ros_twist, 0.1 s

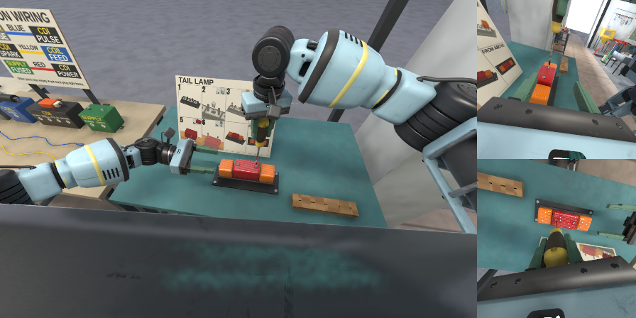R 444 -37 259, 0 1 -100, -32 95 1, 32. L 420 113 147, 0 -99 -16, -100 0 -1, 70. Base. Head 4 52. Camera 83 5 597, 61 4 -79, 6 -100 0

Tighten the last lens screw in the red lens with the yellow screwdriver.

right_twist: {linear: {x: 0.000, y: -0.001, z: -0.027}, angular: {x: 0.00, y: 0.00, z: -0.17}}
right_gripper: {position: 0.023}
left_twist: {linear: {x: 0.000, y: 0.000, z: 0.000}, angular: {x: 0.00, y: 0.00, z: 0.00}}
left_gripper: {position: 0.070}
cmd_vel: {linear: {x: 0.000, y: 0.000}, angular: {z: 0.00}}
head: {pan: 0.00, tilt: 0.00}
